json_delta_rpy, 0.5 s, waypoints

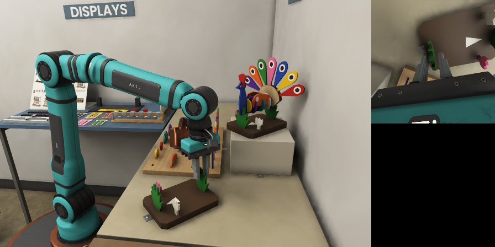R 533 -403 929, 0 0 -100, -95 -31 0, 22. Camera 332 -1068 1351, 22 91 -35, 97 -24 -4

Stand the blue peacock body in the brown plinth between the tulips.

{"arm": {"position": {"x": 17.7, "y": 57.0, "z": 83.6}, "rotation": {"roll": 0.1, "pitch": 0.1, "yaw": -5.6}, "grip": 0.28}}
